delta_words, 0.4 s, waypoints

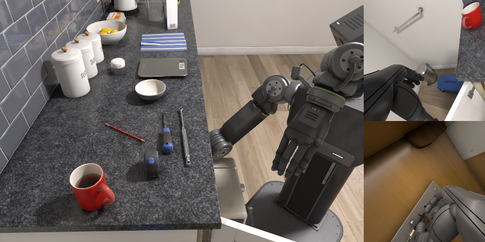R -145 798 435, 38 17 -91, -92 8 -38, 10, tips 14 23 90, 15 55 91, 5 37 62, -8 34 56, -18 33 50. L 221 405 378, 0 100 0, 69 0 72, 81, tips 13 10 103, 18 -89 104, 3 -90 105, -11 -90 102, -24 -88 86. Camera 1133, 0 64 77, 100 0 0

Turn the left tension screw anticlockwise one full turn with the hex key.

R right 1 up 6 near 5 tipaway 1 cw 1 tipright 1 open 1t500500500i500501500m500501500r500501500l500500500 L right 0 tipaway 0
